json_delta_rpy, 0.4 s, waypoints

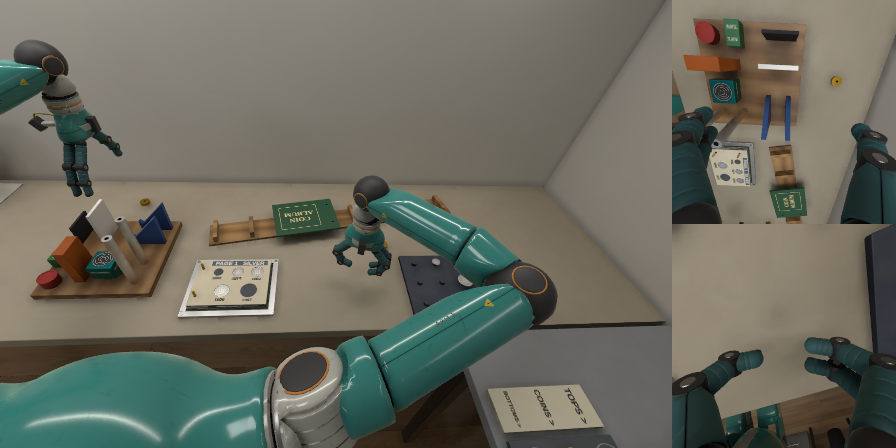R 439 -354 54, 0 -2 -100, -30 -95 2, 40, tips 0 -29 129, 12 28 131, -12 28 131. L 608 261 219, 0 0 -100, 100 0 0, 126, tips 0 83 140, 12 -82 142, -12 -82 142. Base. Camera -32 -229 651, 72 -9 -68, -6 -100 6

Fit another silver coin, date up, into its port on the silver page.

{"right": {"position": {"x": -11.2, "y": -153.3, "z": 0.2}, "rotation": {"roll": 0.0, "pitch": 0.1, "yaw": 0.0}, "thumb": {"thumb_x": 0.0, "thumb_y": 0.6, "thumb_z": 0.0}, "index": {"index_x": 0.0, "index_y": 0.1, "index_z": -0.1}, "middle": {"middle_x": 0.0, "middle_y": -0.6, "middle_z": -0.1}}, "left": {"position": {"x": 0.1, "y": 0.1, "z": 0.0}, "thumb": {"thumb_x": 0.0, "thumb_y": -0.1, "thumb_z": 0.1}, "index": {"index_x": 0.0, "index_y": -0.1, "index_z": 0.1}, "middle": {"middle_x": 0.0, "middle_y": 0.4, "middle_z": 0.3}}, "base": {"forward": 0.1, "left": -0.1, "turn_left": 0.0}}
